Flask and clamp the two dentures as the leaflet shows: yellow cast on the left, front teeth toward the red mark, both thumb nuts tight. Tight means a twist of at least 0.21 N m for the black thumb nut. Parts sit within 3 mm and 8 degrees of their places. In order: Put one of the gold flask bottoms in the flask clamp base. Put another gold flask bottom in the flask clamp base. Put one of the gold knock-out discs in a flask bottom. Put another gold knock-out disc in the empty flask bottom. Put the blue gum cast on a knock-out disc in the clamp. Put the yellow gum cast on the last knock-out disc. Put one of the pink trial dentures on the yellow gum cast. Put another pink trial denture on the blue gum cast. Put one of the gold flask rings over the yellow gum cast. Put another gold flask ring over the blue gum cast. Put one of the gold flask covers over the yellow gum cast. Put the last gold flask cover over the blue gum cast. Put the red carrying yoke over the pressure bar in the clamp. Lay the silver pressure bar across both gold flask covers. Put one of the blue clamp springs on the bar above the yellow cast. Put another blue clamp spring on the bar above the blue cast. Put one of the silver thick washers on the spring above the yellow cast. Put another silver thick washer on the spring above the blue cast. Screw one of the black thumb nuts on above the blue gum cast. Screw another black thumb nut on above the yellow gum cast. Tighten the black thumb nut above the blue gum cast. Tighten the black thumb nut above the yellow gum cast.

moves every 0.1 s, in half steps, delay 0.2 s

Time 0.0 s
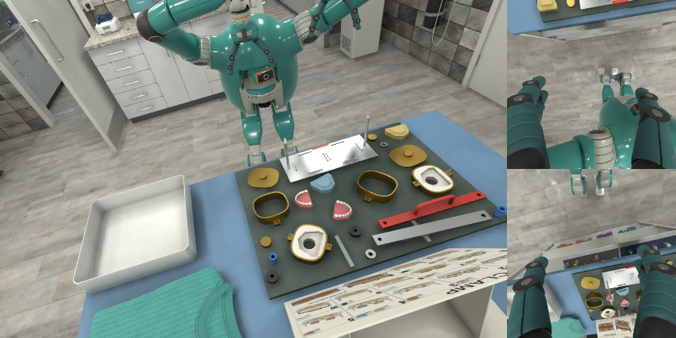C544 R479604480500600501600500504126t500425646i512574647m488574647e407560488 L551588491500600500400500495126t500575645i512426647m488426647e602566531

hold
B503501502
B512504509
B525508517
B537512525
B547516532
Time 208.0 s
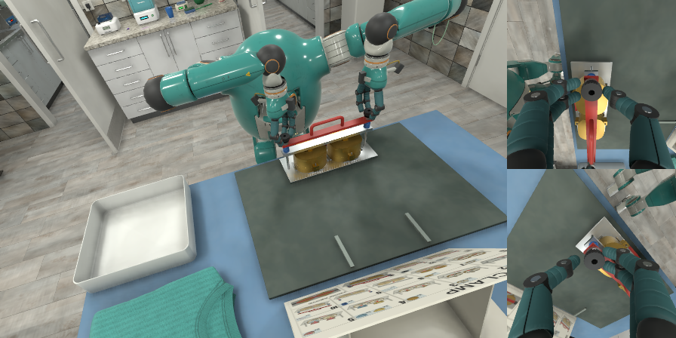C544 R499631412503600501539498592032t500474646i512524647m488524646e424583415 L566630430500600500529500404032t500525646i512476647m488476647e627579473

R502500502498388502500 L500500500500388500500
R502500502498390500500 L500498500502388500500
R502502502500388500500e508524492 L500500502502388500500
R502500500500396502500t500505500i500496500m500497501 L500500500502396500500t500495500i500504500m500505500
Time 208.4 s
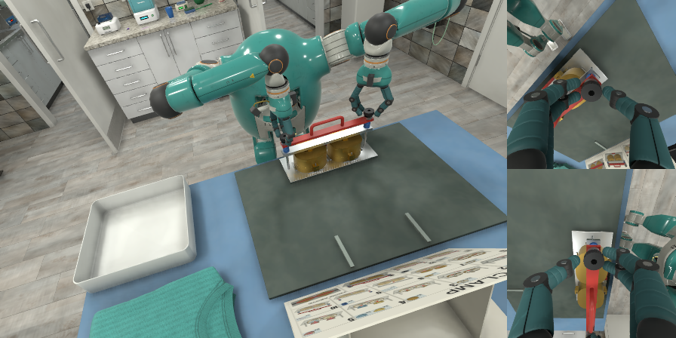C544 R500631413501600502450499587032t500474646i512524647m488524646e427589413 L566630430500600499594500465032t500525646i512476647m488476647e626578473

R502498502500434502500t500506500i500495500m500496501 L500500500500434500500t500494500i500505500m500506500
R502500502500476500500t500506500i500495500m500495500 L500500500500476500500t500494500i500505500
Rt500506500i500498500m500494500 Lt500500499i500505500m500506500
Rt500502499m500498499 Li500505500m500501499
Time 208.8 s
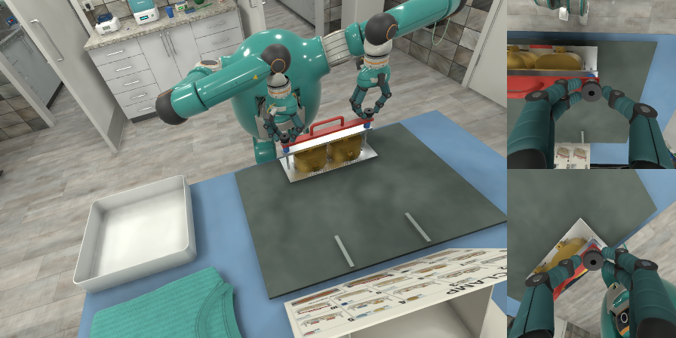C544 R500631413499600502411498545027t500478646i512521647m488522647e429592412 L566630430500600500597500523026t500522646i512479647m488480647e626578473

Rt500513495i500490497m500490497 Lt500496499i500501500m500502499
Rt500524488i500481492m500481492 Lt500483495i500508497m500509497
Rt500531483i500475489m500474489 Lt500473489i500516493m500518493
R500500500500508500500 L500500500500506500500
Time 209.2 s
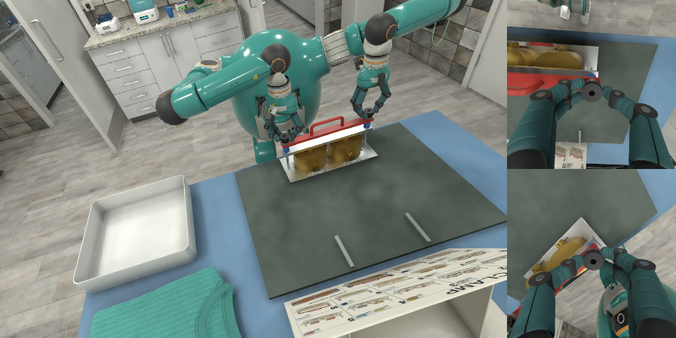C544 R500631413500600502410499543021t500482645i512520646m488520647e428592412 L566630430500600500597500525023t500522646i512482647m488482647e626578473

R498498500500546500500e490472508 L498500500500544500500t500473487i500518492m500520491e498496500
R498498498500586498500e482454516 L498500500498588500500t500471485i500520491m500522490
R496498498500608498500 L498500500498608500500t500468483i500522490m500524489
R496498498500612498500e488470512 L498498500498612500500
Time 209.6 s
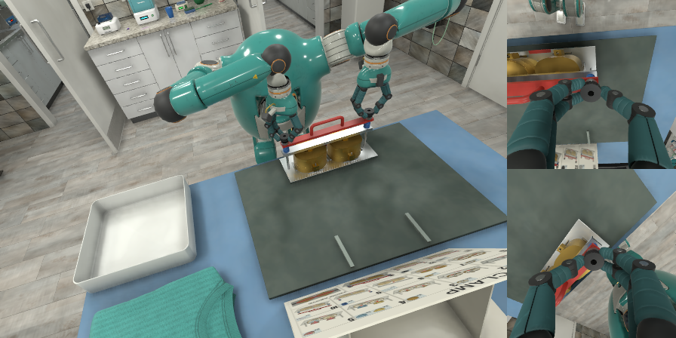C544 R500631413500600502422498562020t500483645i512519646m488520647e428590412 L566630430500600500600500503020t500520645i512483646m488483646e626578473

R496500498500612500500 L498498500500612500500
R496498500500612498500 L498498500500612500500
R496498500500612498500e492474512 L498500500500614500500
R496500500500612498500 L498500502498614500500e500498504
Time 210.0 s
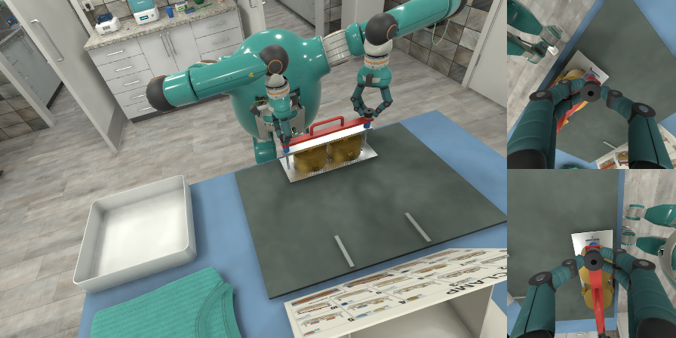C544 R500631412501600502492499600020t500483645i512519646m488520647e425583415 L566630430500600500571500430020t500520645i512483646m488483646e626578473

R496500500500612498500 L498498502498612502500
R496498500502610500500 L498498502498612500500
R498498502502610500500 L498498502500612500500
R498500502500612500500 L498500502500612500500
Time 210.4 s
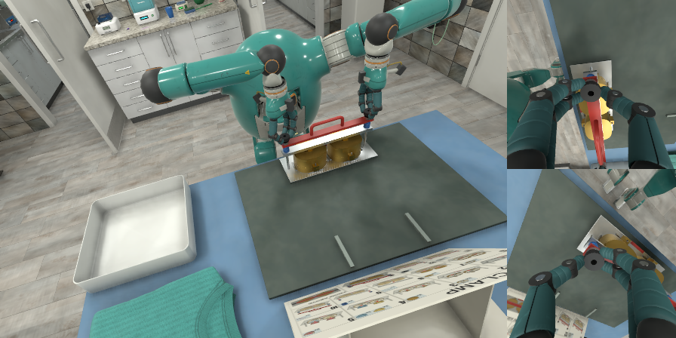C544 R499631413503600500568498573020t500483645i512519646m488520647e423578418 L566631430499600500496499400020t500520645i512483646m488483646e626579473

R498500502500612498500 L498500502498612500500
R498498502500612498500 L498498502498612502500e500498502
R498500502500612500500 L498498502498614502500
R500500502500612500500e508470516 L498498502498612500500
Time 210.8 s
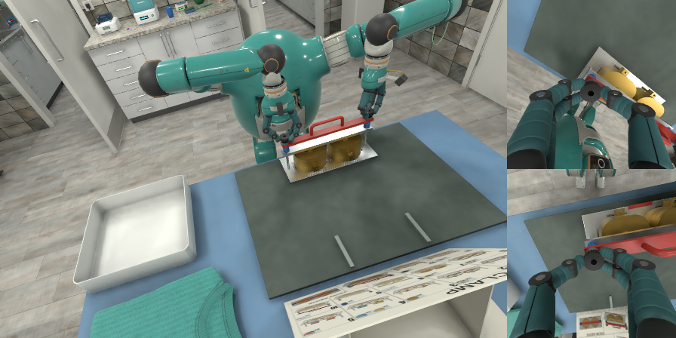C544 R499631413503600499600497500020t500483645i512519646m488520647e423574420 L566631430499600500424499435020t500519645i512483646m488483646e627580472

R500500502500612500500 L500500502498612500500
R500498500502612500500e510470516 L500500502500614500500e500500500
R500500500502612500500 L500498502500612500500
R500500500500612500500 L500498502498612500500
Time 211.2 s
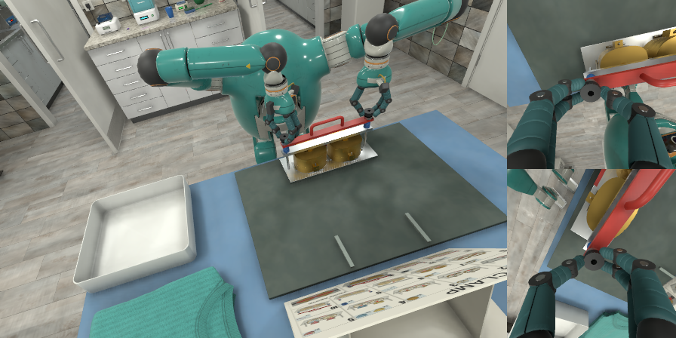C544 R499631414501600498561498421020t500483645i512519646m488520647e425566423 L566631430499600501402499522020t500519645i512483646m488483646e627581472

R500500500500612500500e510470518 L500500502498612502500
R500500500500612500500 L500500502500612502500
R500500498500612500500 L500498500500612500500
R500500498500612500500 L500498500500612500500
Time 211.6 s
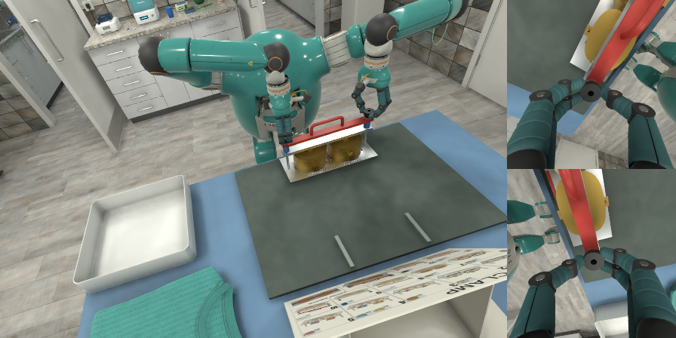C544 R500631414499600498493498400020t500483645i512519646m488519647e427562426 L566631430499600501441499581020t500519645i512483646m488483646e627581472

R500500498500612498500e504494504 L500500500498612500500e498500502
R498500498500612498500 L500500500498612502500
R498500498502612498500 L498498500500612500500
R498500498502604500500 L498498500500604500500
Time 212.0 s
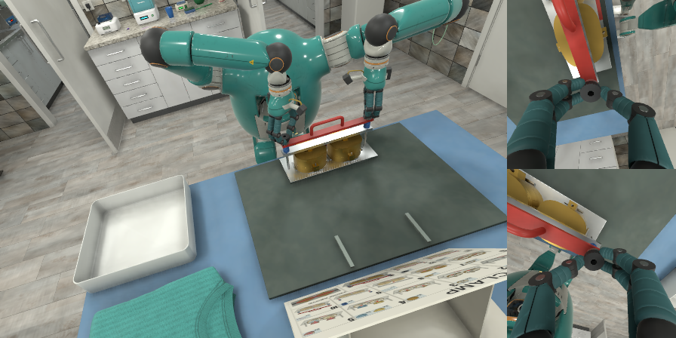C544 R500631414499600500416499446020t500482645i512519646m488519646e429558429 L566631430500600500529500596020t500519645i512483646m488483646e627582472

R498500498502566500500 L498500500500566500500
R498500500500524500500 L498498500500524500500
R498500500500504500500 L498498500500504500500
hold
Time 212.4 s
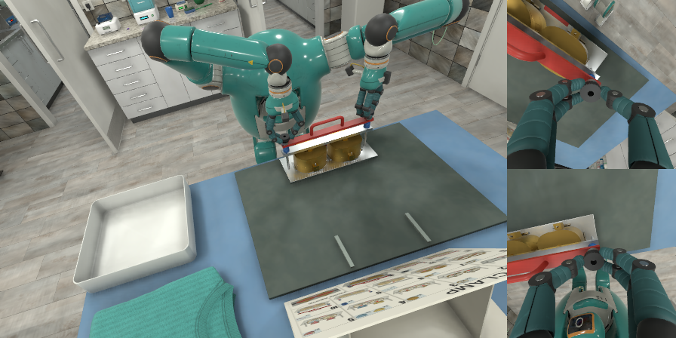C544 R500631413499600501400499492020t500482645i512519646m488519646e430555430 L566631430500600501571499570020t500519645i512483646m488483646e627582471

Rt500522490i500481493m500481493 Lt500476489i500518493m500518493
Rt500508497i500493498m500493498 Lt500492497i500506498m500507498
Rt500499500i500501500m500501500 Lt500501500i500499500m500499500
Rt500498500i500502500m500502500 Lt500502500i500498500m500498500
Rt500498500i500503500m500504500 Lt500502500i500497500m500497500
Rt500498500i500503500 Lt500503500i500496500m500497500
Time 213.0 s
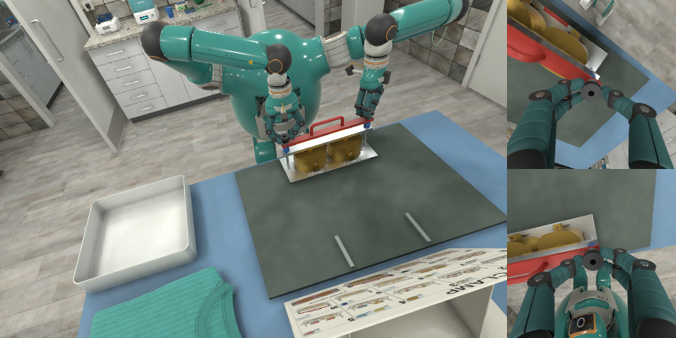C544 R500631413499600501400499493024t500479645i512521646m488521647e430555431 L566631430500600501571500570024t500522646i512481646m488481647e627582471

Li500497500m500497500
Rt500499499i500501500
R500500500500492500500 L500500500500492500500i500498500m500498500
R500498502500454500500t500499500 L500500500500454500500
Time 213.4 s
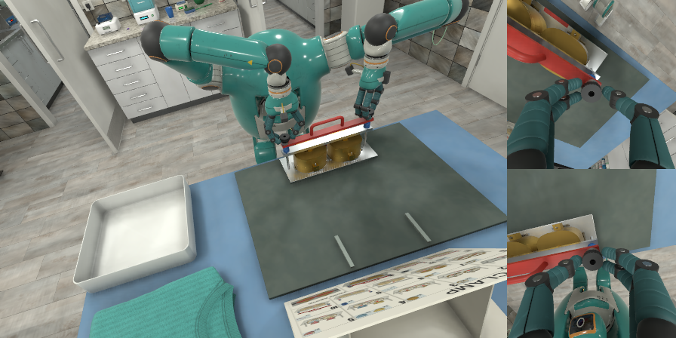C544 R500631413499600501400499493029t500478645i512523646m488523647e430555431 L566630430500600501571499570030t500525646i512478646m488478647e627582471

R500498504500414500500t500498501e492518486 L500500500502414500500e498492504
R498500502498392502500i500501500 L500500500502394500500
R498500502498390502500 L500500500500390500500
R496500502500388500500t500499500e488526482 L500502500502388500500
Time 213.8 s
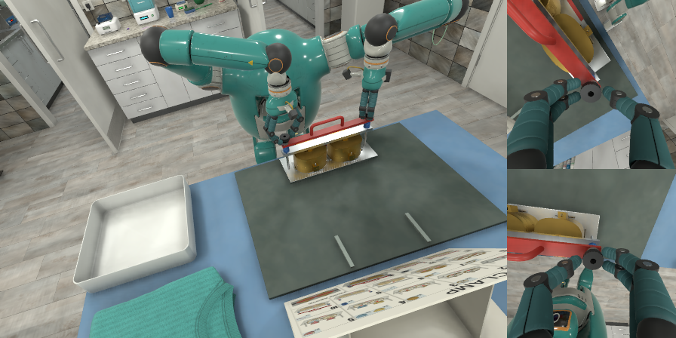C544 R500631414499600500412499452030t500476645i512523646m488524647e429557429 L566630430500600501536499593032t500525646i512477646m488477647e627582471

R496500502500388500500 L500500500502388500500
R498500500498388500500 L500498500502388498500
R498502500500388502500e492526484 L500500500502390498500
R498500500500388502500 L500500500500390500500
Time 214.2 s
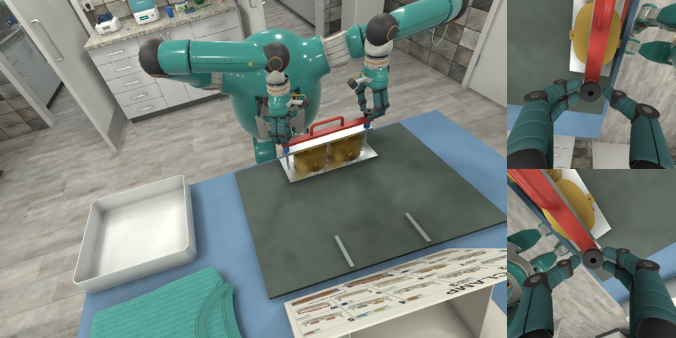C544 R499631414499600498476498403032t500475645i512524646m488524647e427563425 L566630430499600501456499590032t500525646i512476646m488477647e627581472

R496500498500388502500 L500500500500388500500e500494508
R496500498500388500500 L500500500502388500500
R498500498498388500500e490526488 L498500498502388500500
R498500498498388502500 L500500498502388500500
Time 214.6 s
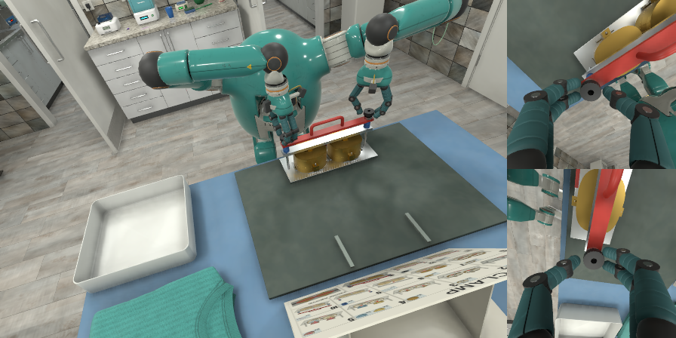C544 R499631414500600498555498417032t500475645i512524646m488524647e425569422 L566631430499600501404499530032t500525646i512476646m488477647e627581472

R500500498500388502500e500524488 L500500500500388500500
R500500498500388502500 L500500500500388498500
R500500496500388500500e500522490 L500500500502390498500
R500500496500388500500 L500500500502390500500
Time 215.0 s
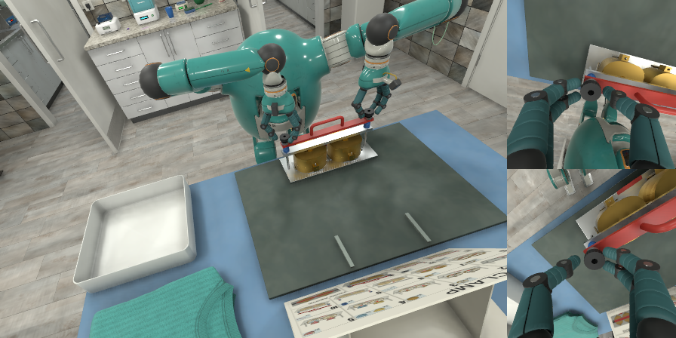C544 R499631413502600498599498484032t500475645i512524646m488524647e423575419 L566631430498600500414499450032t500525646i512476646m488477647e627580473

R502500496498388500500 L500500500502388500500e498494502
R502500498498388502500 L500500500502388500500
R504500498498388502500 L500498500500388500500
R504500498500388502500e512522490 L502500500500388500500
